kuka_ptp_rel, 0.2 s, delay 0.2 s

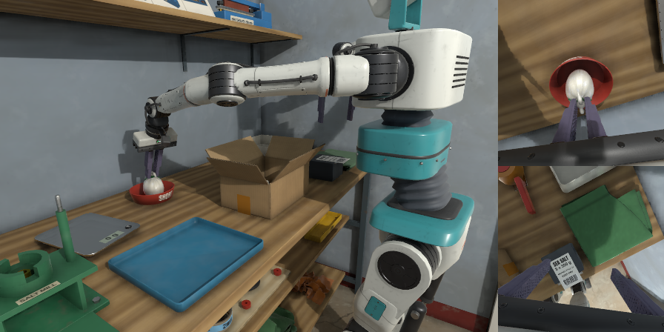R joints 134 59 -123 124 -74 83 87, 380 -263 228, 8 -4 -100, -48 -88 0, 128. L joints 88 34 -108 39 106 -51 -4, 727 384 92, 44 -5 -90, 12 99 0, 16. Torso joints 394. Base. Camera -202 899 400, 65 -71 -28, -74 -67 -3

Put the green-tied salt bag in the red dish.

L: GRIP(43.7)
